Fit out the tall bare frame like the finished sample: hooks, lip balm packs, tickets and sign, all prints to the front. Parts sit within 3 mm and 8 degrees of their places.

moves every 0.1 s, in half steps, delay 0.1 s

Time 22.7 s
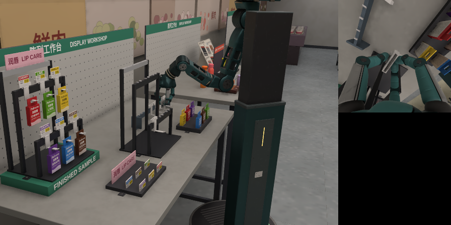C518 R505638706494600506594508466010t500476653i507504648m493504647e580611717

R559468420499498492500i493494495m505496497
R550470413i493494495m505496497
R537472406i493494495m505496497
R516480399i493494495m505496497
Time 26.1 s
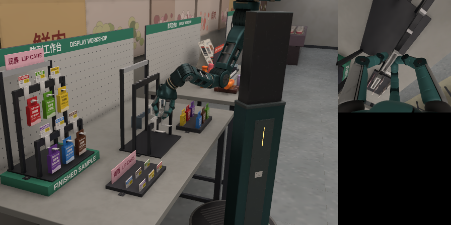C518 R501638648486599502593513464013t500474654i508505648m492505647e569599688

Rt500496499i510506502m491505502
Rt500498500i511507504m489506504
Rt500501500i510506504m490506504
Rt500503500i507504503m493504503
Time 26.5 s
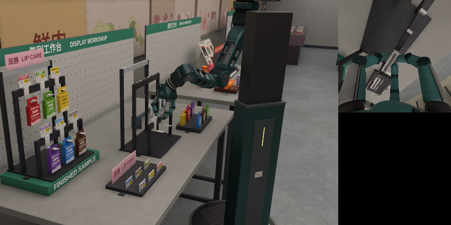C518 R501638648486599502593513464027t500470653i516509649m485509649e569599688

Rm496503502
hold
hold
hold
R500484500
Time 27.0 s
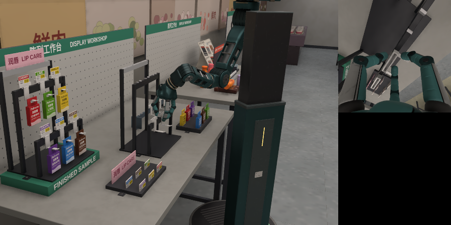C518 R501638648486599502593513464035t500473653i522513652m478513652e569599688

R502468500t500498500i503502500m497502500
R506460501t500497500i504502500m496502500
R509462507
R521470531500504504500
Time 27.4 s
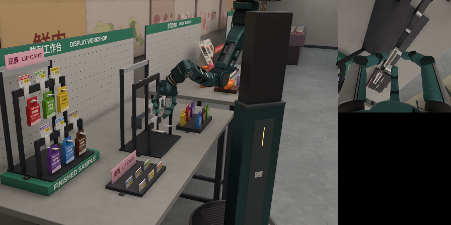C518 R502632649486599502593513464040t500471653i524514652m476514652e568598688

R532480558499508506500
R539488581499508508500
R541494595501510508500
R537500603503510508500
